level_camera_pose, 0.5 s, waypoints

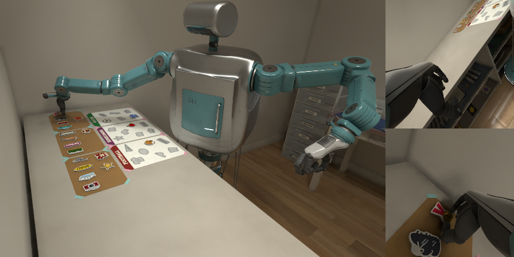R -711 528 1248, -1 100 0, -53 0 84, 17, tips 17 25 107, 17 69 108, 6 44 67. L 388 403 595, 0 100 0, 94 0 33, 28, tips 16 -17 107, 16 -76 107, 6 -44 75. Base. Camera 535, 3 41 91, 100 -7 0
R322632562499600500447500584017t500500500i500500500m500500500 L597601399500600500594500533028t500500500i500500500m500500500 B500500500

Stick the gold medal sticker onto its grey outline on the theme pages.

R327626563500600500446500584002t501511496i502489496m500501498 L597601399500600500594500533027t500500499
